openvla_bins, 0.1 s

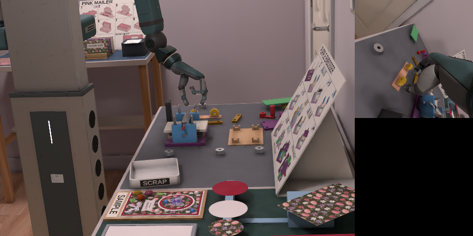R 56 -55 1951, 7 100 -2, 98 -7 -16, 22, tips 15 21 124, 15 72 125, 6 43 74. Base. Camera 591, -8 -95 -30

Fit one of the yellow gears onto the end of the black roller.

128 132 130 127 126 128 58 128 128 128 128 128 128 128 128 128 128 128 128
